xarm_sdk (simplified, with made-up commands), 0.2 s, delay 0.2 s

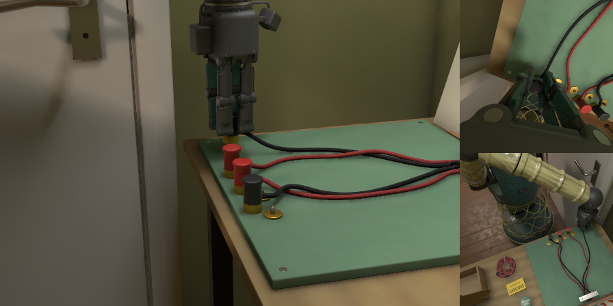R 614 183 54, 1 0 -100, 5 -100 0, 19. Camera 354 -621 323, 29 89 -36, 95 -31 -2
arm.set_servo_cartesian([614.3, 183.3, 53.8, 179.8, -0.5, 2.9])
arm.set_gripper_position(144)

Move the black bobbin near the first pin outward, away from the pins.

arm.set_servo_cartesian([676.3, 208.8, 61.7, 179.8, -0.3, -7.4])
arm.set_gripper_position(65)
